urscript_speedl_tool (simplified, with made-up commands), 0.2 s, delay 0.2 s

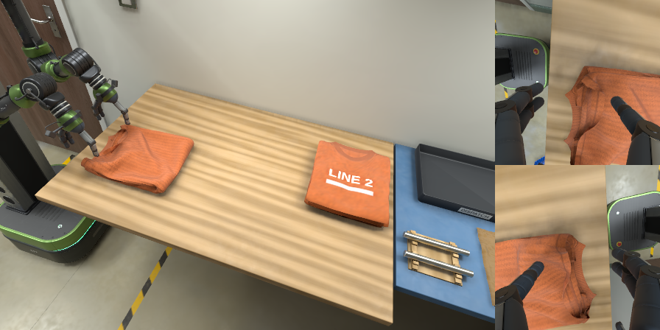R -542 758 781, 0 100 0, -92 0 39, 101, tips 0 -60 145, 12 58 147, -12 59 147. L -488 763 960, 0 100 0, 96 0 -26, 100, tips 0 59 146, 12 -58 147, -12 -58 147. Base. Camera 843, 4 72 69, 100 -6 0

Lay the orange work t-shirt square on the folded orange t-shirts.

right: speedl(in_tool([-0.005, -0.001, 0.060, -0.06, 0.01, 0.04]), a=5)
right: rq_move(50)
right: set_thumb([0.000, 0.000, 0.000])
right: set_index([0.000, 0.000, 0.000])
right: set_middle([0.000, 0.000, 0.000])
left: speedl(in_tool([0.002, 0.003, 0.055, 0.06, 0.02, 0.00]), a=5)
left: rq_move(52)
left: set_thumb([0.000, 0.000, 0.000])
left: set_index([0.000, 0.000, 0.000])
left: set_middle([0.000, 0.000, 0.000])
set_base([0.000, 0.000, 0.00])
